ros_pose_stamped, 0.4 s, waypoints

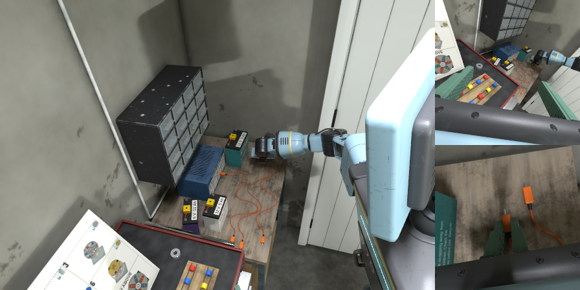R 308 -753 15, -7 -51 -86, -99 13 0, 13. L 480 87 414, 23 -93 -28, -96 -27 12, 110. Base. Camera 397 331 1077, 10 -75 -66, -99 -5 -9
right_pose: {position: {x: 0.3084, y: -0.7531, z: 0.0154}, orientation: {x: 0.635, y: -0.724, z: 0.177, w: 0.202}}
right_gripper: {position: 0.0129}
left_pose: {position: {x: 0.4805, y: 0.0869, z: 0.4138}, orientation: {x: 0.659, y: -0.453, z: 0.447, w: 0.400}}
left_gripper: {position: 0.1100}
base: {forward: 0.0000, left: 0.0000, turn_left: 0.000}

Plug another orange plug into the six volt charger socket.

right_pose: {position: {x: 0.3187, y: -0.7427, z: 0.0492}, orientation: {x: 0.678, y: -0.686, z: 0.190, w: 0.182}}
right_gripper: {position: 0.0000}
left_pose: {position: {x: 0.4808, y: 0.0858, z: 0.4143}, orientation: {x: 0.660, y: -0.454, z: 0.447, w: 0.399}}
base: {forward: -0.0004, left: 0.0002, turn_left: 0.000}
